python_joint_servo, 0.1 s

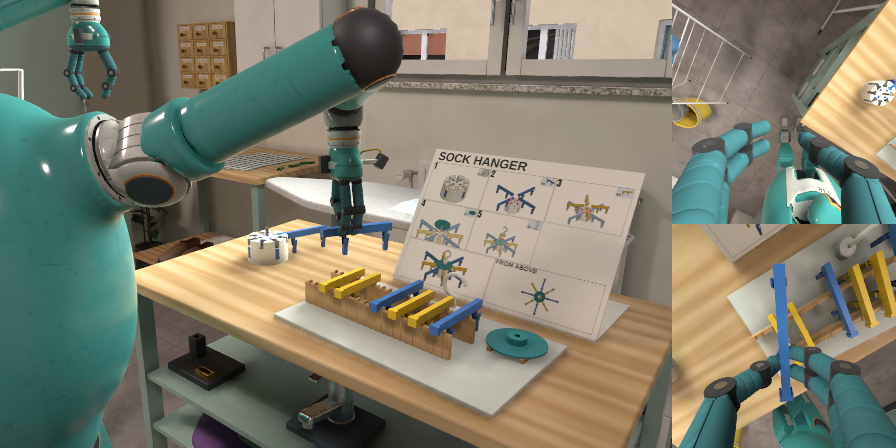R joints 50 121 -49 120 -69 77 -10, 289 -469 160, -4 -3 -100, -87 -49 5, 4, tips 0 -10 145, 12 11 146, -12 11 146. L joints 120 48 -69 67 -70 114 -38, 491 128 386, 0 0 -100, 0 -100 0, 30, tips 0 24 146, 12 -23 147, -12 -23 147. Torso joints 482. Base. Camera -675 -609 453, 95 15 -28, 16 -99 0
right.servo_j([0.880, 2.105, -0.853, 2.100, -1.199, 1.339, -0.179])
right.gripper.move(0.004)
right.move_thumb(0.000, -0.010, 0.145)
right.move_index(0.012, 0.011, 0.146)
right.move_middle(-0.012, 0.011, 0.146)
left.servo_j([2.086, 0.829, -1.199, 1.174, -1.229, 1.982, -0.666])
left.gripper.move(0.030)
left.move_thumb(0.000, 0.024, 0.146)
left.move_index(0.012, -0.023, 0.147)
left.move_middle(-0.012, -0.023, 0.147)
torso.move(0.482)
base.move(0.000, 0.000, 0.000)

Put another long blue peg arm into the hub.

right.servo_j([0.915, 1.843, -0.713, 2.039, -1.291, 1.522, 0.361])
right.gripper.move(0.000)
right.move_thumb(0.000, 0.012, 0.132)
right.move_index(0.012, -0.008, 0.137)
right.move_middle(-0.012, -0.008, 0.137)
left.servo_j([2.087, 0.830, -1.198, 1.174, -1.229, 1.983, -0.666])
left.gripper.move(0.029)
